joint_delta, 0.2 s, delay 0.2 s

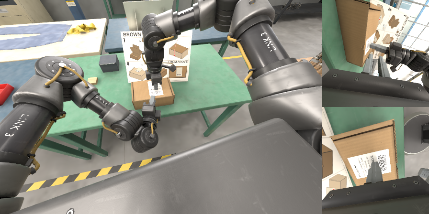R joints 109 15 -116 97 -67 15 89, 535 -130 101, 0 0 -100, -99 13 0, 0. L joints 89 -9 -127 127 -3 -110 41, 431 -86 135, 90 -39 -19, 19 -3 98, 16. Torso joints 673. Base. Camera 118 -22 556, 52 -17 -84, -31 -95 0

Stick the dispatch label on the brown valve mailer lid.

R487507510551502470542501 L500500499500500500501500 B500500500
